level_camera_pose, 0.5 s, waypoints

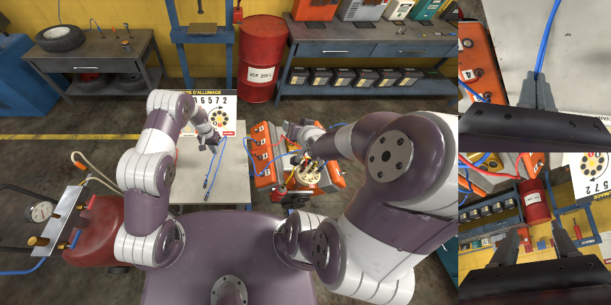R 239 483 425, 2 58 82, -99 -9 9, 56. L -70 727 478, 24 97 -9, -92 25 29, 6. Base. Head 0 57. Camera 1748, 0 84 54, 100 0 0
R560621356502558582401491509056 L482682370524597491408525529006 B500500500 E500500

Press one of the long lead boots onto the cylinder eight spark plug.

R509625354454563562413480455056 L482664371539590518417526550000
